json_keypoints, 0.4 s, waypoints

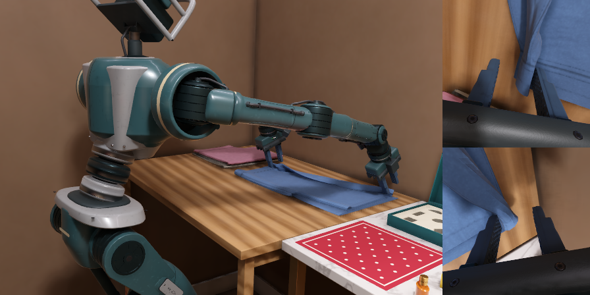R 727 -383 802, 53 -6 -84, 84 -12 54, 40. L 668 59 796, 31 -5 -95, -94 13 -31, 40. Base. Camera -562 -1023 1227, 64 73 -23, 75 -66 2
{"right": {"points": [662.8, -375.3, 903.6, 701.7, -379.1, 786.3, 751.5, -386.4, 818.2]}, "left": {"points": [630.8, 64.2, 910.1, 639.7, 62.6, 786.7, 696.5, 54.8, 805.7]}, "base": [0.0, 0.0, 0.000]}

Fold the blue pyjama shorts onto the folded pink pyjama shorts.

{"right": {"points": [670.5, -376.2, 901.0, 716.6, -381.2, 786.4, 764.3, -388.6, 821.4]}, "left": {"points": [640.5, 62.8, 908.5, 658.1, 60.1, 786.1, 713.4, 52.5, 809.1]}}
